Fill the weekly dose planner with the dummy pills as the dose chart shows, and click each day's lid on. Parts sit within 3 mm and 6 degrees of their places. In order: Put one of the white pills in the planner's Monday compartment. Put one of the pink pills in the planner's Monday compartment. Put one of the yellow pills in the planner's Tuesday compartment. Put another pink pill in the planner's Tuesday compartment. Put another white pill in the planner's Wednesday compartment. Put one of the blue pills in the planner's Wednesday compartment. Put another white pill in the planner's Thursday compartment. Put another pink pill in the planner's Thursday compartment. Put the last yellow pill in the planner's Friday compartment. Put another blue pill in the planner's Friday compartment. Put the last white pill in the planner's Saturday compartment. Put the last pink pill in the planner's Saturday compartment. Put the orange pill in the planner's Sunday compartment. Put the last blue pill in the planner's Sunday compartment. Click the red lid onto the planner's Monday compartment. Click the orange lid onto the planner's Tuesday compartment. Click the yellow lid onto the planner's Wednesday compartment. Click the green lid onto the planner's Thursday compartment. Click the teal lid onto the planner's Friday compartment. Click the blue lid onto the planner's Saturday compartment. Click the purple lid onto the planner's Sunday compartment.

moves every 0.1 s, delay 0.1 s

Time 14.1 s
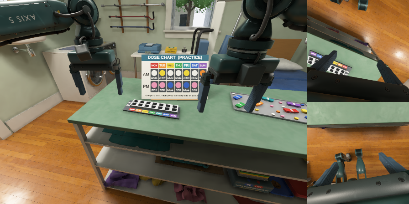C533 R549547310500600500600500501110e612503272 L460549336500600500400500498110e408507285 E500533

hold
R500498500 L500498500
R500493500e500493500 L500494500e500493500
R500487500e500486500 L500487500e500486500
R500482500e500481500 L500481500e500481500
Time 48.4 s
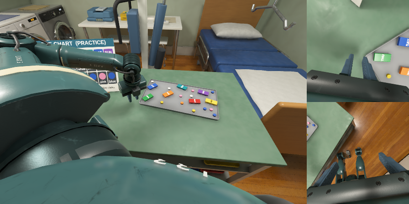C547 R597540255500600500571500429110e614496184 L483610356489597519586500551025e419538331 E545547

L554500501e551503532
L552501501501501501500e552501527
L550501502
L542504501501500500500
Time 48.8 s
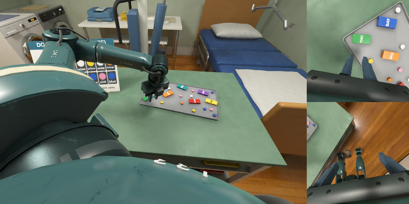C547 R597540255500600500571500429110e614496184 L506610357487597521587500550025e441540344 E545547

L531509500501500500500
L518510500
L507506500
hold
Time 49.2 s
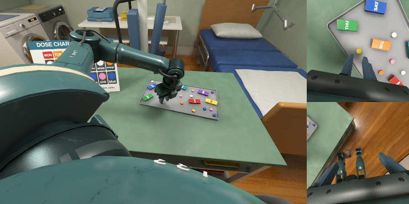C547 R597540255500600500571500429110e614496184 L515614357487597522587500550025e451542346 E545547

hold
hold
L495506509501500500500
L491513516501500501500
L492515513
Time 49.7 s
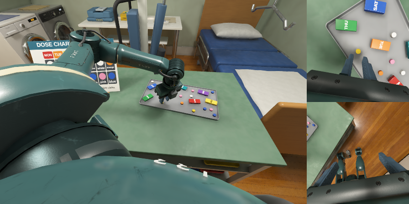C547 R597540255500600500571500429110e614496184 L514615360487596523587500550025e449542346 E545547

L496513507500500500495
L499509503
hold
L500502499
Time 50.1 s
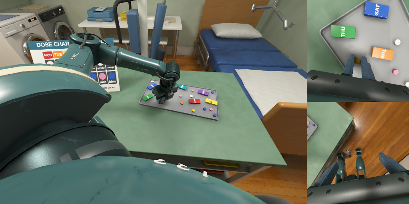C547 R597540255500600500571500429110e614496184 L512620363486596523587500550020e449544346 E545547

L500500499500500500496
L500500500
L501500500500500500496
L500500500
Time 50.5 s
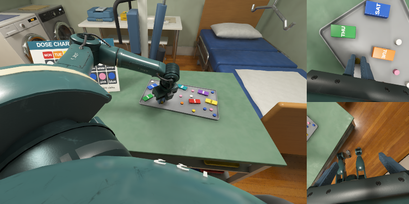C547 R597540255500600500571500429110e614496184 L512621362486596523587500550015e449544346 E545547

L500498500500500500496
L500489500500500500505
L498479500
L487476500
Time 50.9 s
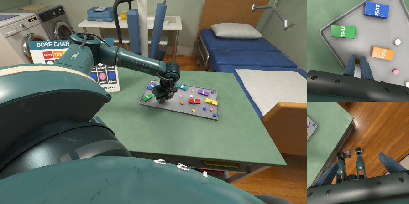C547 R597540255500600500571500429110e614496184 L512617362486596523587500550015e448542345 E545547

L475478499
L462487499
L453496499
L448501499
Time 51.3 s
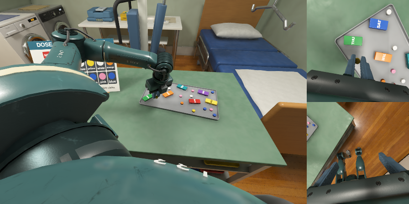C547 R597540255500600500571500429110e614496184 L500610362487596523587500550015e432539340 E545547

L447501499
L447500499
L447500498
L447500499
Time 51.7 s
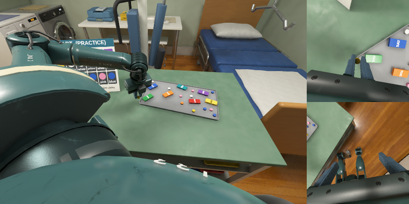C547 R597540255500600500571500429110e614496184 L477610361487596523587500550015e413537326 E545547

L447500499e464496460
L447500499e467498458
L448500499
L448500499
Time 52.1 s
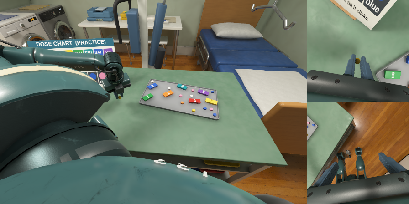C547 R597540255500600500571500429110e614496184 L453610360487597522587500550015e399535308 E545547

L447500499
L446500499e484494460
L447500499e487496462
L447500499e491495467
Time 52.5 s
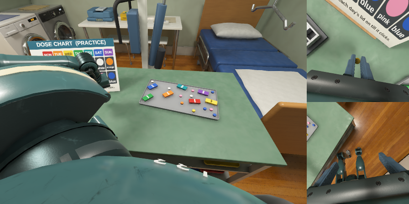C547 R597540255500600500571500430110e614496184 L430610359487597522587500550015e392533291 E545547

L447500499e493495470
L447499499e495497473
L447500499501500500500e497498478
L447500499e498500482
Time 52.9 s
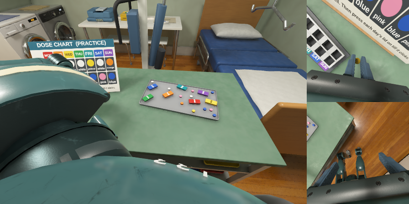C547 R597540255500600500571500429110e614496184 L407610358487597522587500550015e390531279 E545547

L447500499e499500487
L446500499e499503490
L446499499e499505493
L447500498500499501500e499507498
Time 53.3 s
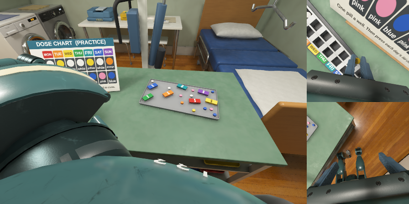C547 R597540255500600500571500430110e614496184 L383610358488597523587499550015e389532275 E545547

Re500501500 L448500499e500508501
L450501499e500509505
L455502499e501511506
L465506499
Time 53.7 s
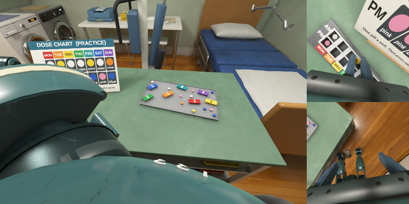C547 R597540255500600500571500429110e614496184 L361610357487597522586500551015e389537276 E545547

L475511499
L487508500
hold
L500500500
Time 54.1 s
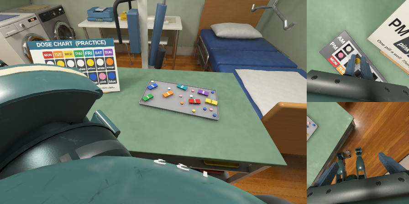C547 R597540255500600500571500429110e614496184 L353614356487597522586500551015e389539279 E545547

hold
hold
L500503501500501500500
L500506501
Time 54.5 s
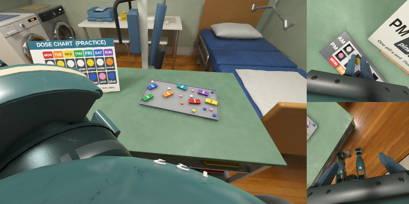C547 R597540255500600500571500429110e614496184 L352614356487597522587500550015e389540279 E545547

L500505501500501499500
L500502500500501499510
hold
hold
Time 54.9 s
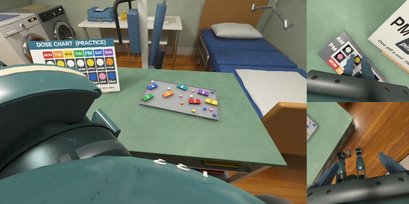C547 R597540255500600500571500429110e614496184 L352615356488597523587499549025e389541279 E545547

hold
L501499500
L508493500500499500500
L517486500500498501500
L529487501500498501500
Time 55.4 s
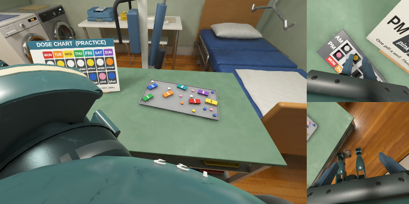C547 R597540255500600500571500429110e614496184 L356612357487597523586500550025e389538278 E545547

L539492501501497500500
L548496502501496500500e500489491
L552499502501496500500e500492496
L554500502501496500500e500494501
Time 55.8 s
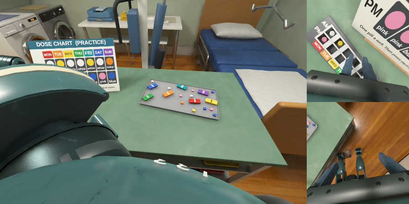C547 R597540255500600500571500429110e614496184 L376610358485596523584500555025e389532275 E545547

L554500502501496500500
L554501503501496500500
L554501503501495500500
L554500502501495500500e503502520
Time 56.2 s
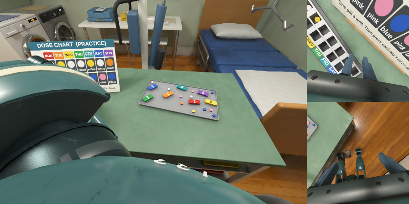C547 R597541255500600500571500429110e614497184 L399611359482595524580500560025e389531279 E545547

L554500502501496500500e504506523
L553500502501496501500e506506529
L553500503500495501500e506505532
L554500503500495500500
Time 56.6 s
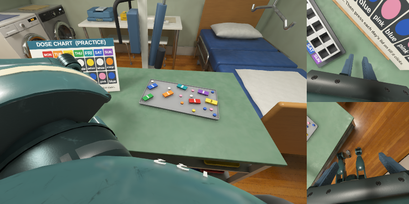C547 R597540255500600500571500430110e614496184 L422610360479595524576500565025e392532291 E545547

L554501503501496500500
L554501503501496501500
L553500503501496501500
L553500503501495500500
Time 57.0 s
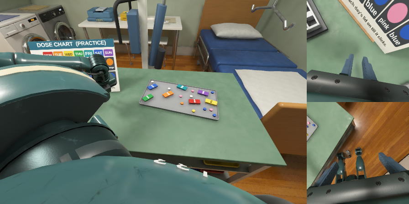C547 R597540255500600500571500429110e614497184 L446610362476594524572500570025e400535310 E545547

L554500503501495500500
L554500503500496501500
L553500503500496501500
L553500504501496501500
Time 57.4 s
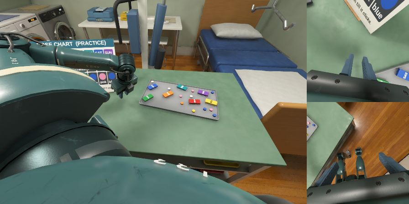C547 R597540255500600500571500429110e614497184 L469610364473593524567500575025e416538329 E545547

L553500504501496501500
L553501503501496501500
L554500503501496501500e554502526
L554500504501496501500
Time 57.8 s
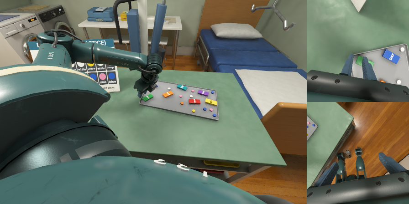C547 R597540255500600500571500429110e614496184 L493610365470592523562500579025e438540342 E545547

L553499505501496501500
L553500505500496500500
L553500505501496500500
L554500505501496501500
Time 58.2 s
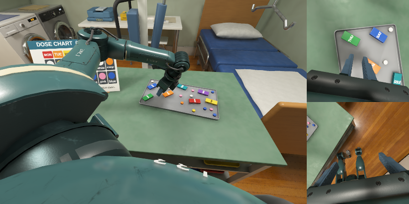C547 R597540255500600500571500429110e614496184 L516609368467592522556500583025e462541348 E545547

L553500504501496501500
L550500504501496501500
L545502504501497501500
L535507504501498500500
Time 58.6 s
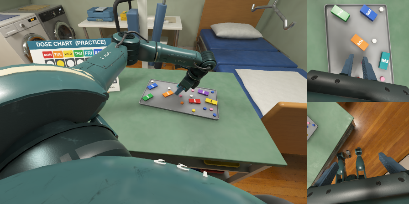C547 R597540255500600500571500429110e614496184 L538610370464591521551501586025e487544345 E545547

L524511503501498500500
L512508502
hold
hold
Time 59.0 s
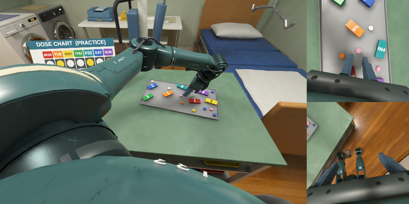C547 R597540255500600500571500429110e614496184 L545613371463591521550500587025e494546342 E545547

hold
L490507507
L481513512501500500500
L483515509
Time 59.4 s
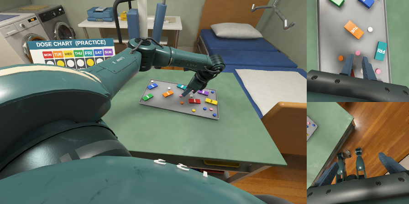C547 R597540255500600500571500429110e614496184 L540616373463590521550500587025e491547343 E545547

L492513504501501500495
L497509502
L499504501500500500500
L500501500
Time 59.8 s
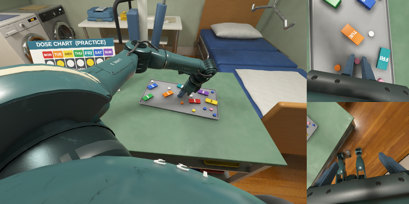C547 R597540255500600500571500429110e614496184 L538619374463590522550499586020e489548343 E545547

hold
L500500500500500500496
L500500500
L500500500500500500496
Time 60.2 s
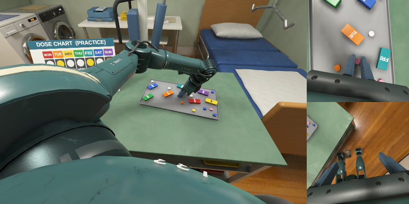C547 R597540255500600500571500429110e614496184 L538620374463590522550499587015e490548343 E545547

hold
L500498500500500500496
L500489500500500500505
L498479500
L487476498
L474480497500499500500
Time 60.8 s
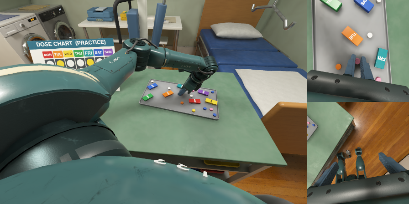C547 R597540255500600500571500429110e614496184 L537614374463590522550499586015e486545345 E545547

L461489495499498500500e459490508
L452496494499497500500e455491507
L447500493
L445501492500498501500
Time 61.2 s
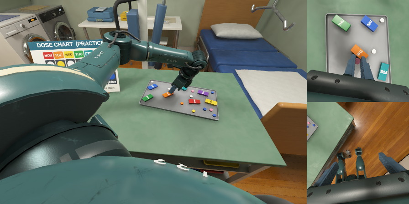C547 R597540255500600500571500429110e614496184 L520609372463591521548499588015e466541348 E545547

L445500493500497501500
L445500493499497501500
L446500493499498500500
L446500493500498500500
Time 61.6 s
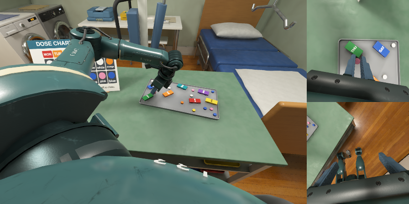C547 R597539255500600500571500429110e614496184 L496609368462590520545499589015e443539344 E545547

L445501493500497500500
L445501493
L446500493499498501500e456493473
L446500493500498501500
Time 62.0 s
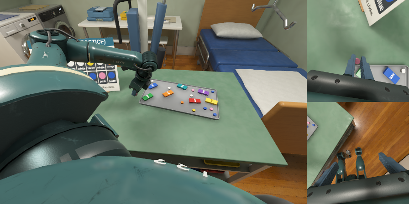C547 R597539255500600500571500429110e614496184 L472609365462591519542499591015e422538334 E545547

L446500493500497500500
L446500493
L446499493500498501500e465495461
L446500493500497501500e468497460
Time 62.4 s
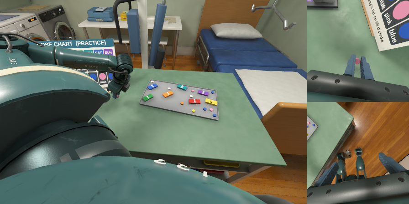C547 R597540255500600500571500429110e614497184 L448610361461591517539499592015e405536317 E545547

L446500494
L445500494500498500500
L445500493500498500500
L445500493500498501500e485494462
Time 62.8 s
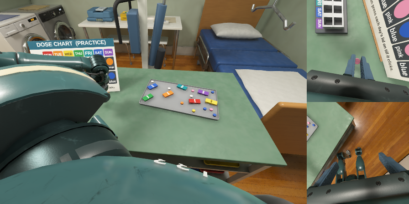C547 R597540255500600500571500429110e614496184 L424610358461591515536500593015e395533299 E545547

L446500494500498501500e488497464
L446500494500497500500
L446499494
L445499493501498500500
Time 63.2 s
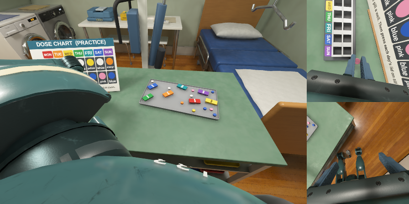C547 R597540255500600500571500429110e614496184 L400609355460591514532500595015e390530285 E545547

L445500493500497500500
L446500493e498499483
L446500494500498501500e498502484
L446500494501498501500e499502489
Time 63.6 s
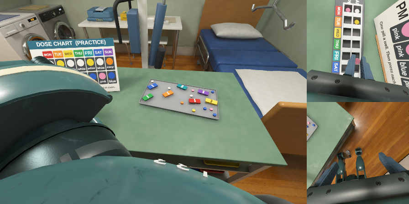C547 R597540255500600500571500430110e614496184 L377610352460591512530500595015e389529277 E545547

L449500494501498500500e499504493
L454501494500498500500e499506497
L464507496500498501500
L475511497
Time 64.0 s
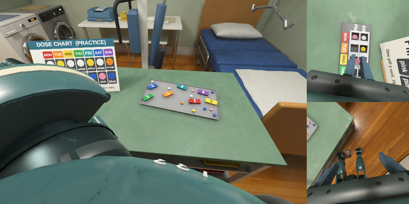C547 R597540255500600500571500430110e614497184 L355611349460591511526500596015e389532275 E545547

L488507499
L497502500
L500500500
hold
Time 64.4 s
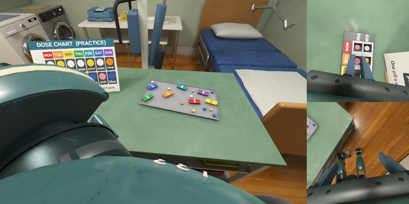C547 R597540255500600500571500429110e614497184 L351614348459590511526500597015e389533276 E545547

L500501500
L499503500
L499505500499499499500
hold
L500502500500500500510
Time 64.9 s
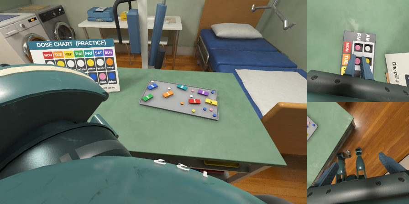C547 R597540255500600500571500429110e614496184 L350615348459591510525501597015e389534277 E545547

hold
hold
hold
L501499500
L508492501
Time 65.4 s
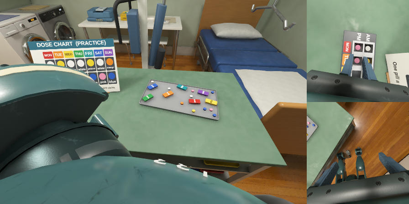C547 R597540255500600500571500429110e614496184 L350615348459591510526501597025e389534277 E545547

L517486501500501500500
L530488501
L540493502500501500500e500494497
L548497504500502499500e500498499
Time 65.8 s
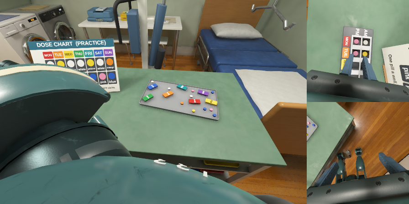C547 R597540255500600500571500429110e614496184 L360611349459591511527500596025e389530275 E545547

L552500504500503499500
L554500504
L555500505499502500500
L555501506499502500500e502503520
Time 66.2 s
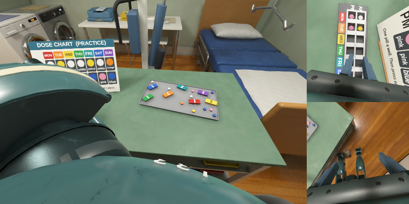C547 R597541255500600500571500429110e614497184 L383610351460591512530500596025e390529279 E545547

L554501506500502500500e503506522
L554500506500502499500e504507524
L554500506500503499500
L555500507500503500500
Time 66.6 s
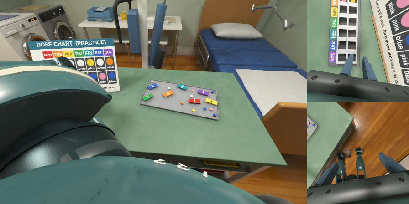C547 R597540255500600500571500429110e614496184 L407609354460591514533500594025e392531290 E545547

L554501507499502500500
L554501508499502500500
L554500509500502500500
L554500509500502499500
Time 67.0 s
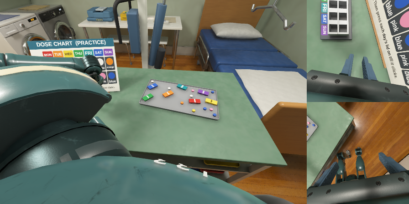C547 R597540255500600500571500429110e614496184 L430610358460591515536500593025e399534308 E545547

L554500509500503499500
L553500509
L553500510500502500500
L553500511500503500500
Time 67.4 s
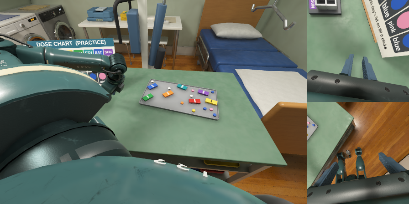C547 R597540255500600500571500429110e614496184 L454610362461591517539500592025e412537326 E545547

L554500511e542505535
L553500512500502500500e546502532
L553500514500503500500
L553500514
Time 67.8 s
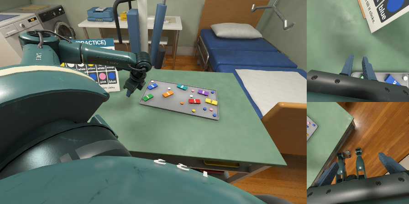C547 R597540255500600500571500429110e614496184 L477610367461590518543500590025e432539340 E545547

L552500514500502499500
L552500516500503499500
L552500517500503500500
L551500518501503500500
